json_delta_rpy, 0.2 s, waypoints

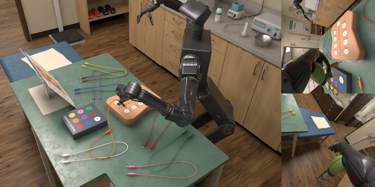R 400 -429 1109, -1 1 -100, 99 -16 -1, 96, tips 15 -12 123, 21 106 124, 4 106 125, -13 107 122, -28 104 102. L 389 463 1061, 56 0 -83, -1 100 -1, 0, tips 17 -35 107, 20 -49 108, 6 -45 63, -10 -43 56, -22 -42 51. Base. Camera 93 1521 1989, 13 -77 -62, -98 -18 1

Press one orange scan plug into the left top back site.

{"right": {"position": {"x": -0.2, "y": -0.1, "z": 0.1}, "thumb": {"thumb_x": 0.0, "thumb_y": 0.1, "thumb_z": 0.0}}, "left": {"position": {"x": -4.9, "y": -57.3, "z": -6.7}, "rotation": {"roll": -0.2, "pitch": -15.8, "yaw": -19.8}, "thumb": {"thumb_x": 2.0, "thumb_y": -14.0, "thumb_z": -8.0}, "index": {"index_x": 3.0, "index_y": 13.0, "index_z": -10.0}, "middle": {"middle_x": 0.0, "middle_y": 0.0, "middle_z": -0.1}, "ring": {"ring_x": -0.2, "ring_y": 0.0, "ring_z": 0.6}, "little": {"little_x": 0.4, "little_y": 0.9, "little_z": 0.2}}, "base": {"forward": 0.2, "left": -0.3, "turn_left": 0.0}}
